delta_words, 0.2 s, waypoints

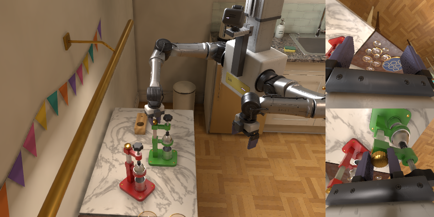R -45 994 1298, 0 100 0, 91 0 41, 31. L 341 830 965, 0 100 0, 44 0 -90, 94. Base. Camera 2057, 0 57 82, 100 0 0

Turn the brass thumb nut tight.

R left 1 cw 12 open 15 L down 1 B500500500
